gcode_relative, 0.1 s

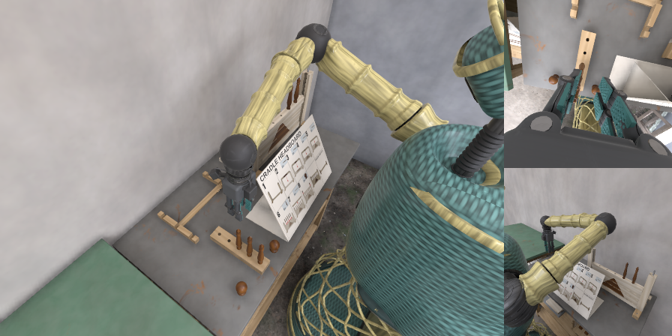R 468 253 248, 0 -1 -100, 1 -100 1, 34. Base. Camera 163 591 919, 42 -53 -74, -78 -63 2

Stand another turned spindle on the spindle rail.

G91 G1 X-2.6 Y5.5 Z-14.8 A0.1 B0.1 C1.0 S34.3
